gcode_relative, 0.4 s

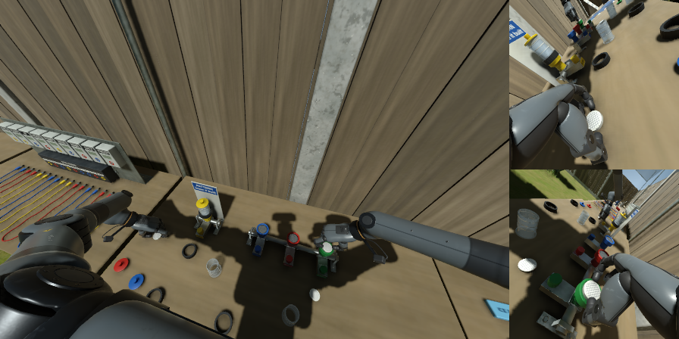R 478 -166 103, 1 3 -100, 0 100 3, 19, tips 18 22 108, 26 69 109, 6 45 65, -13 42 58. L 353 569 0, 1 -1 -100, -41 91 -2, 29, tips 18 -15 108, 27 -78 109, 6 -44 75, -13 -40 67. Base. Camera 129 24 777, 70 21 -68, 29 -96 0

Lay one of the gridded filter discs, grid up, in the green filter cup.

T1 G91 G1 X0.0 Y0.0 Z0.0 A0.0 B0.0 C-1.3 S20.0
T1 M100 (thumb) -0.7 -3.2 1.1
T1 M100 (index) 0.0 5.4 1.3
T2 G91 G1 X0.0 Y0.1 Z1.0 A0.0 B0.0 C0.0 S21.3
T2 M100 (thumb) 0.1 -5.3 0.1
T2 M100 (index) -1.5 6.5 0.1
